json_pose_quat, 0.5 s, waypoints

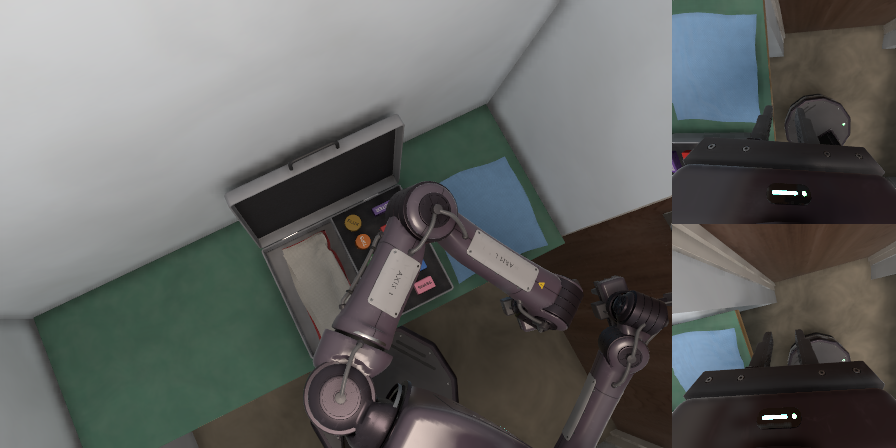R 480 -223 941, 20 -6 -98, -69 -72 -9, 32. L 398 -52 941, 20 -6 -98, -69 -72 -10, 32. Base. Camera 168 279 2110, 16 8 -98, 47 -88 0
{"right": {"position": [0.480, -0.223, 0.941], "rotation": [0.008, -0.921, 0.375, -0.104], "gripper": 0.032}, "left": {"position": [0.398, -0.052, 0.941], "rotation": [0.011, -0.921, 0.375, -0.103], "gripper": 0.032}, "base": [0.000, 0.000, 0.000]}

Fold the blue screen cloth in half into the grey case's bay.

{"right": {"position": [0.475, -0.195, 0.929], "rotation": [-0.013, -0.972, 0.216, -0.089], "gripper": 0.044}, "left": {"position": [0.449, 0.006, 0.929], "rotation": [-0.011, -0.972, 0.215, -0.089], "gripper": 0.044}}
